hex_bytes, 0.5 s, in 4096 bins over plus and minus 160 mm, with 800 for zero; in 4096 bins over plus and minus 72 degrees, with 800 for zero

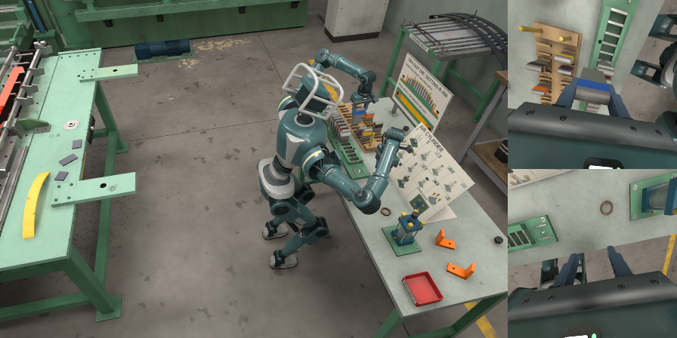R 561 1138 1045, -1 100 0, 22 0 -98, 54. L 545 1131 1461, 0 100 1, -98 0 -22, 50. Base. Camera 2229, -1 73 68, 100 1 0

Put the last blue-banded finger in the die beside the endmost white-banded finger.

80080080080080080081E92D9EEA62806800802A31800800800
